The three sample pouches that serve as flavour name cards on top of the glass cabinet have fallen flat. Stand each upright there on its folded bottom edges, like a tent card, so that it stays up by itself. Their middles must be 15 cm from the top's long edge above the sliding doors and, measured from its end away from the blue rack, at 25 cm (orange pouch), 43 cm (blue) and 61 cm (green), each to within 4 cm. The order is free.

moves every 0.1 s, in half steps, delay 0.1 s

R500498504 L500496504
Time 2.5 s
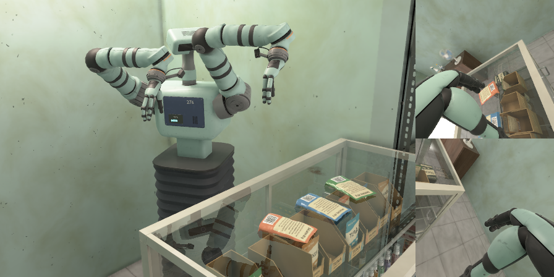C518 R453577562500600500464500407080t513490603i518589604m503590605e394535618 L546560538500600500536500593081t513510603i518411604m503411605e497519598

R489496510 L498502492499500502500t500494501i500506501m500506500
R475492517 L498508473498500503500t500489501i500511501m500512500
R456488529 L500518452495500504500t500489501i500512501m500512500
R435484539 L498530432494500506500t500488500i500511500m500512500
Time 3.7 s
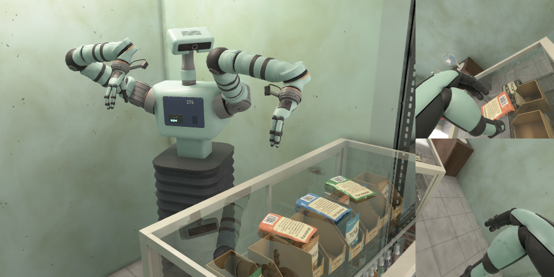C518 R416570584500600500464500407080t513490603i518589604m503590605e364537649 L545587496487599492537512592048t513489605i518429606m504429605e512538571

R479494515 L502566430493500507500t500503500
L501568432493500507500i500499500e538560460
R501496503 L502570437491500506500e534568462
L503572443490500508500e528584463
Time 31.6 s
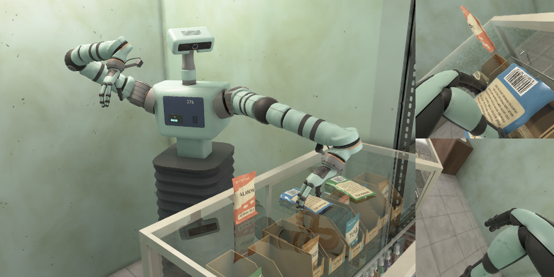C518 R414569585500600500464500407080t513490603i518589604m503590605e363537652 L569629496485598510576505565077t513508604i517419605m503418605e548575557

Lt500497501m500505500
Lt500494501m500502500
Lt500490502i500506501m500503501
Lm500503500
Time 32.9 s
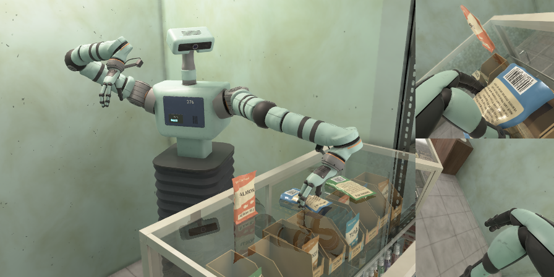C518 R414569585500600500464500407080t513490603i518589604m503590605e363537652 L569629495486598511576504565066t513502605i517424605m504422605e546582556

Li500504500e499542502
Le505544503
Le508544505
Le509544508
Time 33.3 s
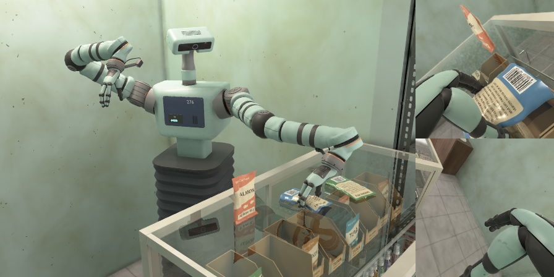C518 R414569585500600500464500407080t513490603i518589604m503590605e363537652 L569629495486598511576504565064t513500605i517425605m504422605e546590557

Le513542509
Le520540510
Le525540513
Le530538517
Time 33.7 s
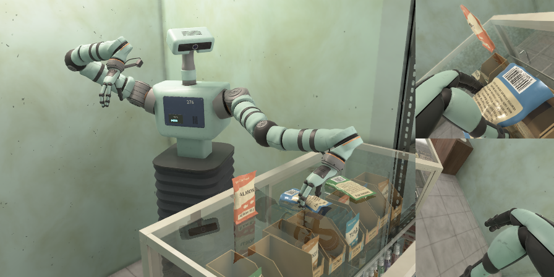C518 R414569585500600500464500407080t513490603i518589604m503590605e363537652 L569629495486598511576503565064t513500605i517425605m504422605e550598559

L500500504499500502500e533536519
Le539532520
Le544528524
Le546522525
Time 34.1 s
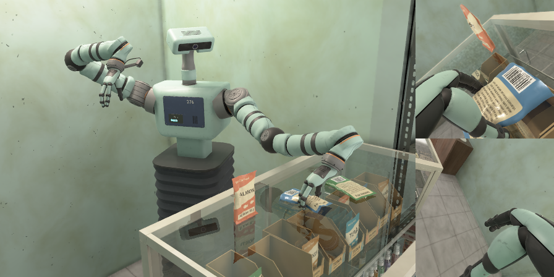C518 R414569585500600500464500407080t513490603i518589604m503590605e363537652 L569629495487599511576503565063t513500605i517425605m504422605e558605563

L497494505493500496500
L496486507484500488500t500495500e499540516
L492476509477498483500
L490472512474500478500m500502500
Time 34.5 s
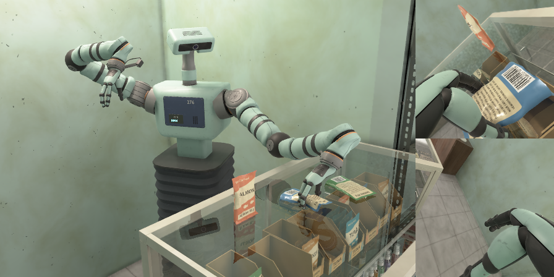C518 R414569585500600501464500407080t513490603i518589604m503590605e363537652 L569627496494600503576503565062t513498605i517425605m504422605e560613567

L486472517474500478500t500496500i500504500
L485472519474500478500t500495500m500502500
L485474519475500477500m500502500
L503494499498500499500t500495500i500504500m500502500
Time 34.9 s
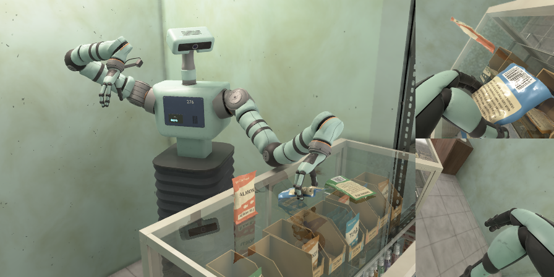C518 R413569586500600500464500407080t513490603i518589604m503590605e363537652 L567623498506599488576503565059t513497605i517426605m504424605e558619569

Li500505500m500502500
Lm500502500
Lt500495500m500502500
Li500504500m500502500
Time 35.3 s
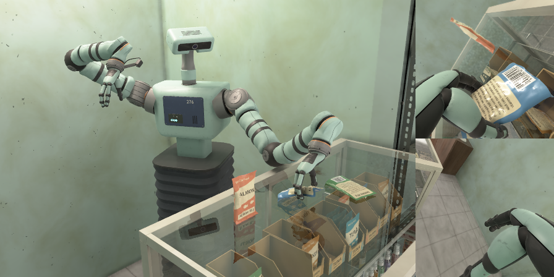C518 R413569586500600500464500407080t513490603i518589604m503590605e363537652 L568622497507599487576503565056t513496605i517428605m504426605e558619569

Lt500496500
Lt500497500
Lt500498500
hold
Lt500499500i500502500
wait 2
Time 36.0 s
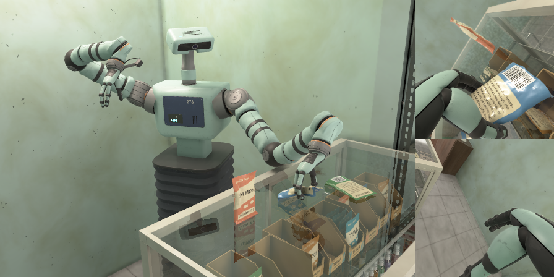C518 R413569586500600500464500407080t513490603i518589604m503590605e363537652 L567622497507599487576503565056t512497604i517429605m504427605e558619569

hold
hold
Lt500498500
hold
hold
hold
hold
hold
hold
Lt500498500
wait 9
R502494501
R502486501e500490500 L502498501e498494503
R501478503e502480501 Le498490506
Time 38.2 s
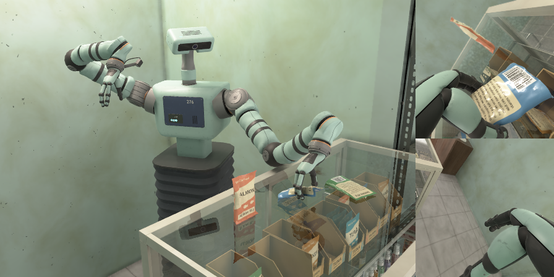C518 R413568585500600500464500407080t513490603i518589604m503590605e363536652 L568623497507599487576503565057t512497604i517429605m504427605e558619570

R502472504e502472501 Le496484510
R500468507e500468500 L498498506e495484511
R497464505e500464500 Le494480513
R495464504e500462500 Le495478511
